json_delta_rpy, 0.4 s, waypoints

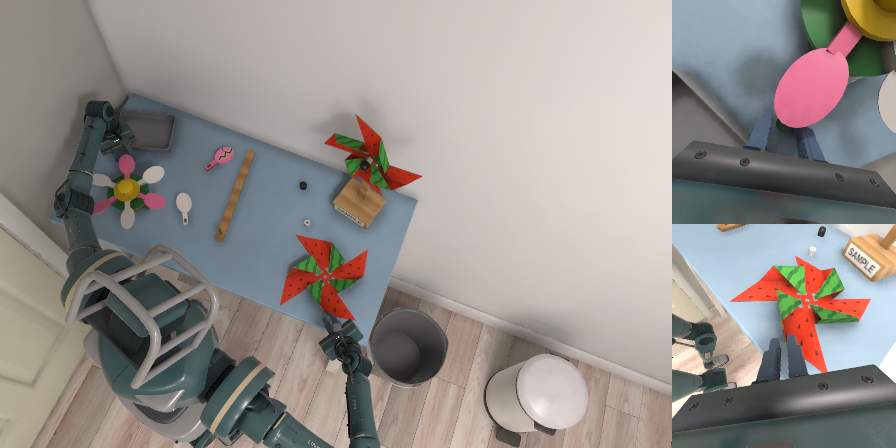R 377 -248 54, 40 67 -62, 91 -29 28, 11. L 406 589 17, -10 -26 -96, -94 34 0, 32. Base. Camera 15 -376 1612, 36 17 -92, 59 -80 8

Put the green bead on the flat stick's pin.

{"right": {"position": {"x": 0.0, "y": 0.0, "z": -0.1}}, "left": {"position": {"x": -0.3, "y": -0.7, "z": -1.0}, "rotation": {"roll": -0.1, "pitch": -0.1, "yaw": 0.0}, "grip": 0.00}, "base": {"forward": -0.1, "left": -0.1, "turn_left": 0.0}}
